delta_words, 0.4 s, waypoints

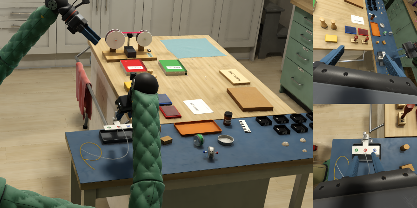R -43 869 1634, -30 81 51, 86 0 50, 35. L -180 706 1940, 76 63 -14, 1 -23 -97, 110. Camera 1783, 4 45 89, 100 -8 0

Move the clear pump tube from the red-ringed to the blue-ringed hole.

R left 12 down 51 away 18 ccw 1 close 13 L right 0 tipaway 0
